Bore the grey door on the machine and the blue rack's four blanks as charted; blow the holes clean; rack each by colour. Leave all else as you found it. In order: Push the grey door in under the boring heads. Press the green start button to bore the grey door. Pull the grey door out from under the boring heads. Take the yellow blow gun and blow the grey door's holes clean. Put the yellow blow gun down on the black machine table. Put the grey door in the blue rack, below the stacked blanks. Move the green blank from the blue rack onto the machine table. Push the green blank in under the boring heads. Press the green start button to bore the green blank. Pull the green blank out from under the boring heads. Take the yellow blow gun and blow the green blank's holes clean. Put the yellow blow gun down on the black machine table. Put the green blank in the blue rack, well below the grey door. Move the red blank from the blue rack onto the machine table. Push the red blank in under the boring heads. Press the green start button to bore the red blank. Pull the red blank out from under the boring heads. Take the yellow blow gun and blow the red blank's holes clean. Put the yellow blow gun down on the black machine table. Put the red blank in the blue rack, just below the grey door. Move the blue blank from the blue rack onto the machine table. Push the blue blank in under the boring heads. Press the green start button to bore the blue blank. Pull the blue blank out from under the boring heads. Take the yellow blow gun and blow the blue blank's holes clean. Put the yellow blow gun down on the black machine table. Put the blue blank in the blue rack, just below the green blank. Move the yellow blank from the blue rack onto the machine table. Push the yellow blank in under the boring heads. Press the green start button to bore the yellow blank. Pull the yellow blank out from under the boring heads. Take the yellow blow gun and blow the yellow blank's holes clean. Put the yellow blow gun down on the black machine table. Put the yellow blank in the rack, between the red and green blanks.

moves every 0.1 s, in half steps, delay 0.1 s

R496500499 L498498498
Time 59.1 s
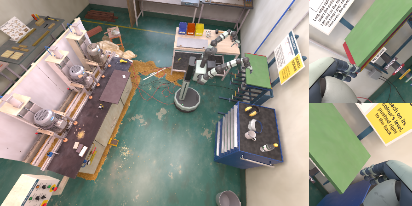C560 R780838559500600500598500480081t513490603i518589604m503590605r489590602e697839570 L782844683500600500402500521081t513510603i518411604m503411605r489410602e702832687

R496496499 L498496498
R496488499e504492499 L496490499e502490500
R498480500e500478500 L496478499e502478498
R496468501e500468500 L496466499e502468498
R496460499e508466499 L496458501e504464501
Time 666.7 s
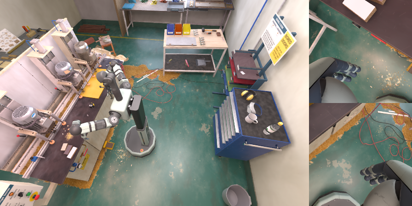C556 R333841524486585449523553581081t512490603i518589604m503590605r490590602e373740557 L295841389514585551523447582081t513510603i518411604m504410605r489410603e330738358

B515432505
B515431505
B515430505
B514432505
B514432505
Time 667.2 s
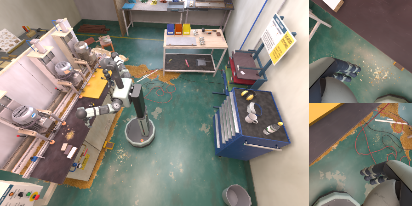C556 R329841565487585449521553582081t512490603i518589604m503590605r490590602e368740595 L294841428513585551521447582081t513510603i518411604m504410605r489410603e329738395

B515432504
B515434504
B514435505
B513436505
B513438504
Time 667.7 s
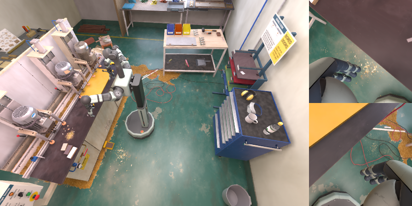C556 R325841601488585448520553582081t512490603i518589604m503590605r490590602e364740631 L292841464512585551519447583081t513510603i518411604m504410605r489410603e328738431

B513440504
B512444504
B511446504
B511449504
B510453504
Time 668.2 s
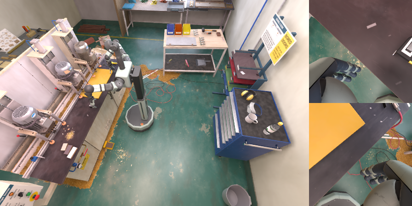C556 R321841633489585448519553583081t512490603i518589604m503590605r490590602e359740664 L290841495511585551518447583081t513510603i518411604m504410605r489410603e327738463

B510455503
B509459503
B508463502
B507467502
B506471502
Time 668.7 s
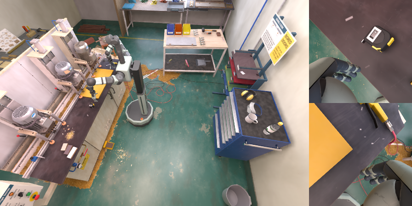C556 R317841657489585448518553583081t512490603i518589604m503590605r490590602e355740687 L289841518511585551517448583081t513510603i518411604m504410605r489410603e325738486

B505475502
B504479502
B504484501
B503488501
B502492500
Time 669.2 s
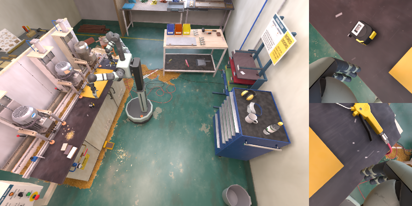C556 R315841669490585448517553583081t512490603i518589604m503590605r490590602e353740700 L288841531510585551517447583081t513510603i518411604m504410605r489410603e325738499

hold
hold
L504500496
hold
hold
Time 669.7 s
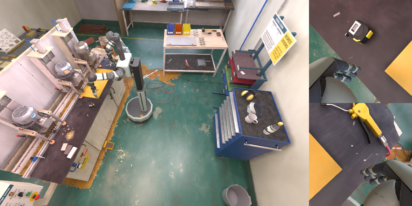C556 R315841671490585448517553583081t512490603i518589604m503590605r490590602e353740702 L287841533510585552517447583081t513510603i518411604m504410605r489410603e324738501

hold
R500500502 L500500502
R490508503 L492508503
R479518506 L479518506
R457534513 L457532513
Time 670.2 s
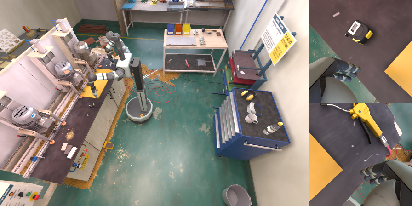C556 R314842671490585448517553583081t512490603i518589604m503590605r490590602e352741702 L287842533510585552517447583081t513510603i518411604m504410605r489410603e323739502

R440550518 L442546518
R432558521 L434554523
R434558519500498502500 L434554523
R447554514 L450552519
R466548506 L469546515
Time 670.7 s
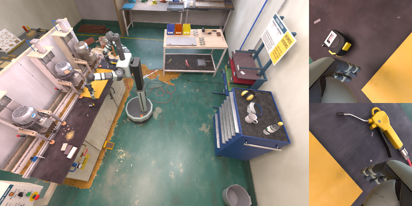C556 R298855676490585448517553583081t512490603i518589604m503590605r490590602e339749696 L271854538511585552516447583081t513510603i518411604m504410605r489410603e313750514

R483538496 L487536513
R495526486 L500526516
R497516476 L506516521
R497506472 L507506525
R499502468 L509502527
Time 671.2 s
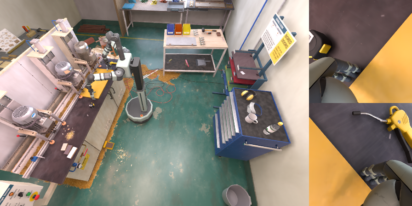C556 R293865674490585448516553583081t512490603i518589604m503589605r490590602e333756691 L266864543510585552517447583081t513510603i518411604m504410605r489410603e309758520

R498502466 L511500529
R502504466 L513500529i499503501m499503501
R511502467i499494502m500494502r499496501 L519500526i499506502m499507502r500505501
R525502467i499491503m499491503r499493502 L532500521i499509504m499510503r500507502
R539502468i499489505m498489504r499491503 L546500515i499512505m498513504r500510503
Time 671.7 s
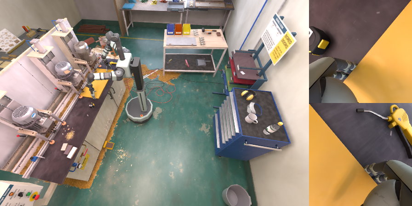C556 R293865670490587451516550585081t512490603i519597601m505598602r490596600e331755688 L268864546509587549517450585081t513511603i518403601m504402602r490403600e308757523

R553502466i499486505m497486504r499489504 L561500510i499514505m498515504r499512504
R562502463i498485506m497484505r499488504 L569500509i498516506m498517504r499513504
R566502463i498483506m497482504r500486504 L571498509i498517506m498518504r500514504
R564502463i499482506m497481504r500485504e519508524 L570498511i499518506m499520504r500514504
R562502463i499481506m497480504r500485504 L570498511i499520507m499521504r500515504
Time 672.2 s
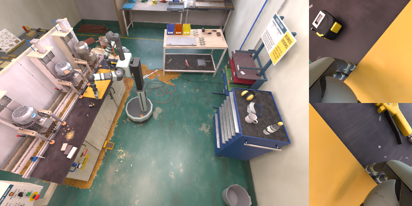C556 R306864667490587452516549586081t512489603i518596601m505597603r489596600e334754692 L282864543509587549517450585081t513511603i517404601m503403603r489404600e311754515

R562502461i499480506m498479504r500485504 L570498513i500520506m500522503r501516504
R562502459i499479506m498479504r501484504 L570498515i500521506m500522503r501516504
R562502457488502501500i500479506m498478503r501484504 L570498517i500520506m500522502r501515503e513504468
R562502457i500477506m498477503r501483504 L570498517i500520505e511506475
R556502458i500477506m498476503r501483504 L562496520m500521501e510502479
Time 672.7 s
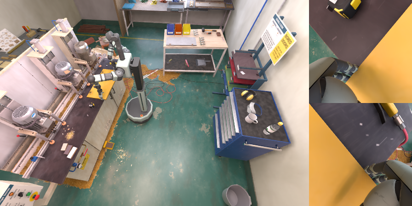C556 R323865665491588453516548586081t512490603i517594602m504595604r489594601e338754697 L298864539509587548517451586081t513510603i518408603m503407605r489409602e315752507

R540500462i500476506m498475503r501482504 L549496523i499520505m500522501e505502489
R524500463i500475506m499475503 L535498526i499521505r501514503
R509500467m499474502r502482503 L521498528i499522505r501515503
R501500468i500475506m499474502 L511496531i500523505m500524501
L508496533512500499500
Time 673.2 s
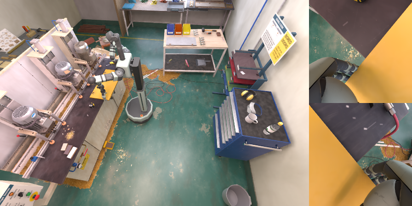C556 R333865663491588453516548586081t512490603i518592603m503593605r489591602e340756698 L308864537510587548517451586081t513510603i518408603m503407605r489409601e317752504

Rm499474501r501483503 Li500524505m500525501r500516504
Ri500476505
R495500470t500508501i500493502m500492501r500495501 L507498529i499525505m500526501
R495500476t500510503i500494502m501495501r500498501 L507498523i499526505m500527501
R499500490t500510502r500498501 L503498512r501516503
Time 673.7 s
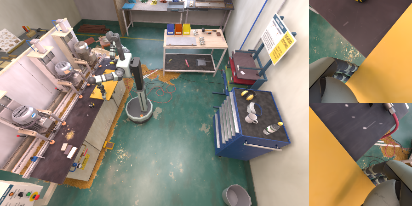C556 R334865663491587452516549586081t512494604i518593603m503594604r489592601e340756698 L308864536510587548517451586081t513511603i518409604m503409605r489410602e317752503

R503500508i500491504m501492502r500495502 L500496498
R504492522t500504501r500495502 L499486488i500519503r501509501
R505476528 L500472484i500513502m501513499r500503500
R501462528498492502500t500501500 L498458484506498499500i500506501m501505500r500492499
R493454529505478506500i500499500 L496450482510494499500i500493499m500491500r499488498
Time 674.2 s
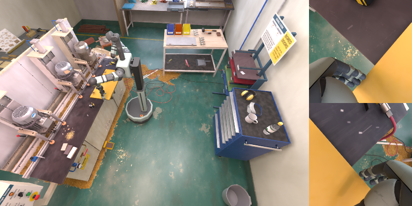C556 R334861668490585449516552584072t512501606i517584606m504588606r489589603e348754705 L307860532510585552517447583067t513510603i517431608m503432606r490423605e322750497

R481458528513462509500t500502500i500499500m500499500r500499500e532476513 L492454485516490500500i500483497m500482500r500489498
R467474532520442514500t500492498i500503499m500500499e514488503 L489470487522488502500i500483496m500482499
R458490537524428516500t500495498i500501499m500497499r500496500e511494505 L485484490528486503500i500488497r500497499
R454496539526422517500i500502499m500496500e517504510 L483488490530484503500
R454500541528420519500i500501499m500495500r500496500e534512520 L485490492530484503500m500498500
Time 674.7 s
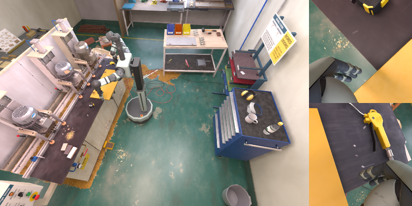C556 R326854677504592461467538587072t512498605i517581607m504586605r489586603e356749708 L304851529503573568509432573081t513510603i517414605m504412605r490410603e335747484

R456500541528420519500i500503498m500496500r500496500 L487490493530484503500
R458500541526422519500e553514525 L487490495530484503500
R460500538526422519500t500504501r500497500e537496512 L485490496530484503500
R462500538524422518500t501521500i500496500m500494500e518478500 L487492493528484503500
R468498542522418516500t500499500i501506498m500499500e518480500 L485492494528486503500
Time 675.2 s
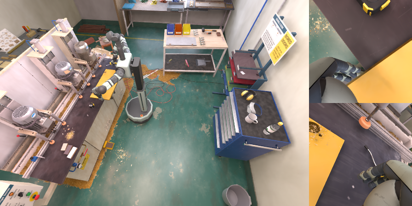C556 R314855689505599489412510546067t513500605i517579607m504581605r489581603e367751713 L299847528489551586502414551081t513510603i517411604m504410605r490410602e349756473

R477494547516414514500i501505498e524492503 L485492494526486503500
R491496547507412509500i501507498e525498505 L489492495524486501500
R501496550502412504500i500504498e508502503 L490492497524488501500
R505496550502412502500e490504499 L490492497522488502500
R507496550500410500500 L490494497522488502500
